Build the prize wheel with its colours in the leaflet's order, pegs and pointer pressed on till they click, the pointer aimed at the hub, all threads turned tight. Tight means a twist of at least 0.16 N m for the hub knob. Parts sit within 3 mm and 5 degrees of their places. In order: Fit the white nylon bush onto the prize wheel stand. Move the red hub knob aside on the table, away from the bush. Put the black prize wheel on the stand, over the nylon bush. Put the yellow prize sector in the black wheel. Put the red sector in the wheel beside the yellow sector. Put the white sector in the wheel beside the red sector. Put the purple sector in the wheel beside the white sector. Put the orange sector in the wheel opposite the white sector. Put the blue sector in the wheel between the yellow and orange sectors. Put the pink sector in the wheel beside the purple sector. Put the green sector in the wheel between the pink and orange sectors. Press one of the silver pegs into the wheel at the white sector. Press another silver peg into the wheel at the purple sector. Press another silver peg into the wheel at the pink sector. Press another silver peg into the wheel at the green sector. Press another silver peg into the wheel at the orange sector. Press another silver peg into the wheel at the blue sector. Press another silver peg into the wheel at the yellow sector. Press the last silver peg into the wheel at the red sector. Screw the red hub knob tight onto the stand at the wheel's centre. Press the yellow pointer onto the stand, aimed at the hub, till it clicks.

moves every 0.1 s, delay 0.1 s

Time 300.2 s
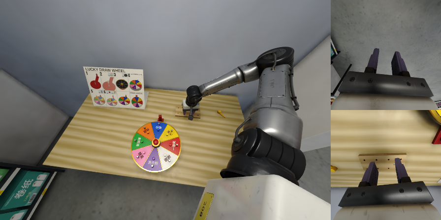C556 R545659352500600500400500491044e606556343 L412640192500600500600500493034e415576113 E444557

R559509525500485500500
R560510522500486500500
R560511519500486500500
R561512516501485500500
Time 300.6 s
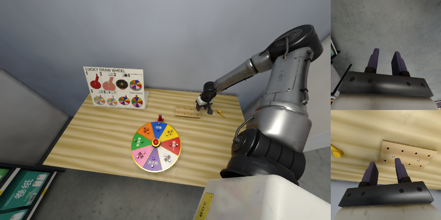C556 R570662362500600499404499471044e606545341 L412640192500600500600500493034e415576113 E444557

R561514512501485500500
R559515507500486500500
R554515502500487499500
R541512499500489499500
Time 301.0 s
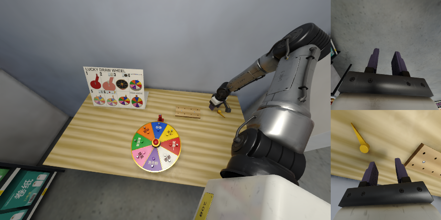C556 R596668366499600500412499452044e610547339 L412640192500600500600500493034e415576113 E444557

R527509497500492500500
R513505498
hold
hold
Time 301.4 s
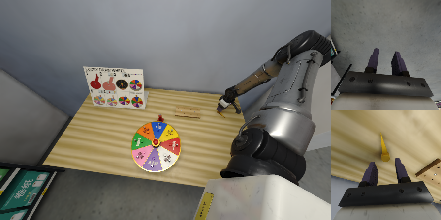C556 R606672366500600500417500444044e613549337 L412640192500600500600500493034e415576113 E444557

hold
hold
hold
hold
R500503500
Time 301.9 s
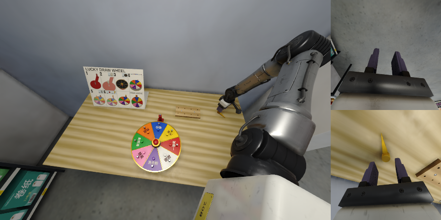C556 R606672366500600500417500444044e613549337 L412640192500600500600500493034e415576113 E444557

R500506500
R500511499500501500500
R500515499
R500517499500501500500
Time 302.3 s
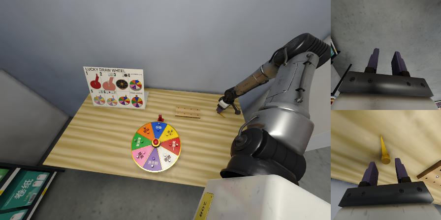C556 R606676365500600500417500445044e612553339 L412640192500600500600500493034e415576113 E444557

R500516500
R500512500
R501508500
hold
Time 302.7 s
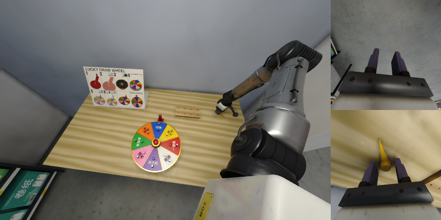C556 R606681365500600500416500445044e612558340 L412640192500600500600500493034e415576113 E444557

R500501500
hold
R500500500500501500460
R500500500500501500460
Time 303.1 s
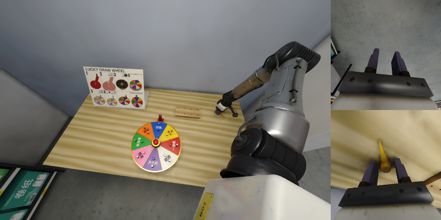C556 R606682365500600500416500446044e612558340 L412640192500600500600500493034e415576113 E444557

R500500500500500500460
hold
R500500500500500500460
hold
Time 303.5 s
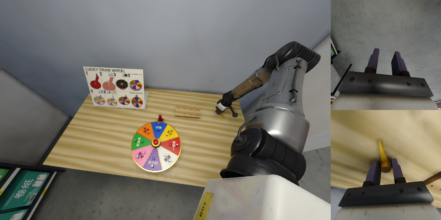C556 R606682365500600500416500446024e612558340 L412640192500600500600500493034e415576113 E444557

hold
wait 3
R500497500
R499493500
R493488499500501500500
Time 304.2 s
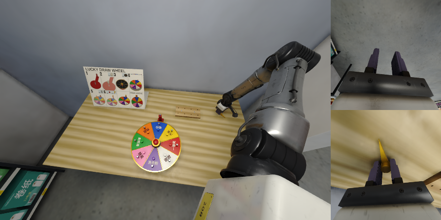C556 R606681365500600500416500446023e612557340 L412640192500600500600500493034e415576113 E444557

R483485497500503500500
R469484495500505500500e491485503
R456485492500508500500e490487504
R446485490500510500500e492491503
